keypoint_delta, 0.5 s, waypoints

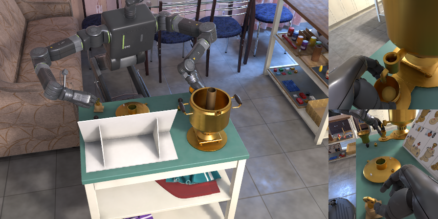R -367 1150 1495, 26 71 66, 94 -2 -35, 12, tips 15 27 124, 15 66 126, 6 43 74, -10 40 66, -21 39 59. L 187 1196 1479, -12 91 -41, -95 1 30, 50, tips 15 -10 124, 24 -75 125, 6 -75 126, -10 -42 56, -22 -41 51. Base. Camera 1975, 0 63 77, 100 0 0

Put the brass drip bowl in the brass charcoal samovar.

R500500499496500503504499500t500500500i499500500m500500500r500500500l500500500 L500502491513502501486504510t501486499i500507499m500507498r500500500l501501501 B500500500
